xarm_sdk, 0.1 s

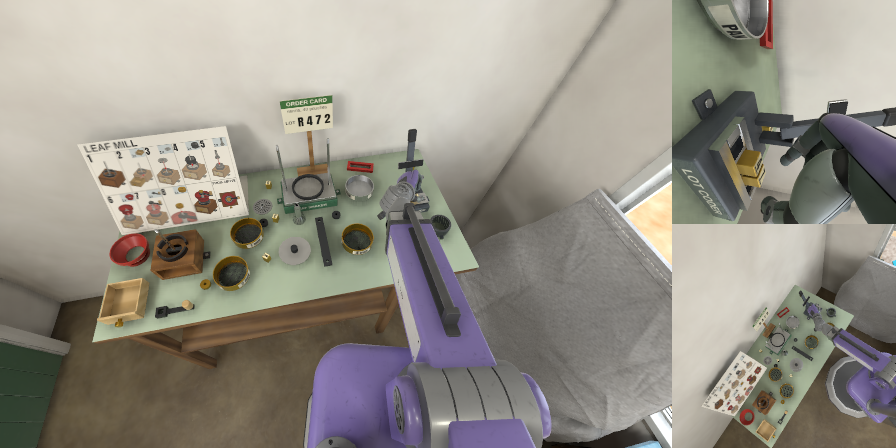R 681 -57 78, 23 -72 -66, 97 24 8, 19, tips 15 21 122, 15 75 123, 6 34 80, -8 30 72, -17 30 63. Base. Camera 27 176 842, 55 4 -83, 7 -100 0
arm.set_servo_cartesian([681.4, -57.3, 78.4, 173.4, 48.5, 98.9])
arm.set_gripper_position(175)
arm.move_thumb(14.7, 20.7, 121.9)
arm.move_index(14.8, 75.5, 123.3)
arm.move_middle(6.4, 34.1, 79.7)
arm.move_ring(-8.3, 29.8, 71.6)
arm.move_little(-17.3, 30.0, 63.2)
base.move(0.0, 0.0, 0.0)

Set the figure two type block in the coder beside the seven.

arm.set_servo_cartesian([697.8, -76.0, 102.3, 156.9, 47.6, 89.7])
arm.set_gripper_position(221)
arm.move_thumb(14.8, 17.5, 121.9)
arm.move_index(15.2, 78.3, 123.0)
arm.move_middle(6.4, 35.1, 82.7)
arm.move_ring(-8.3, 29.8, 76.6)
arm.move_little(-17.9, 31.1, 65.8)
base.move(-0.1, 0.0, 0.0)
